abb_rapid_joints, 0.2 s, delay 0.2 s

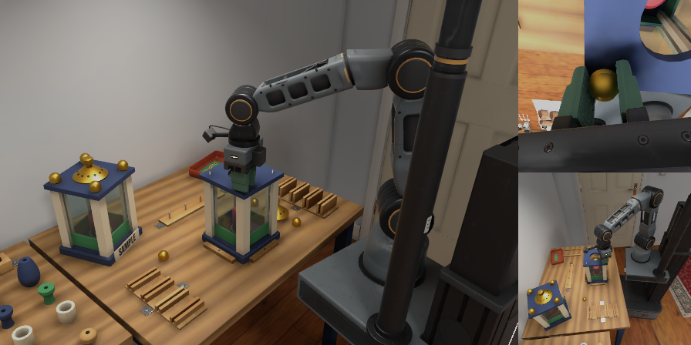R joints -42 1 113 1 67 -166, 329 246 1003, -1 1 -100, 47 -88 -1, 25. Torso joints 414. Base. Camera -392 776 1516, 69 -55 -48, -61 -79 2
MoveAbsJ [-42.1,0.7,112.5,0.6,66.7,-166.1], vmax, fine, tool0;
g_MoveTo 24.8;
Set_torso [414.0];
Set_base [0.0,0.0,0.0];

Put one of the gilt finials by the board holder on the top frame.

MoveAbsJ [-42.1,0.9,113.0,0.6,65.9,-147.5], vmax, fine, tool0;
g_MoveTo 0.6;
Set_base [0.1,0.0,0.0];
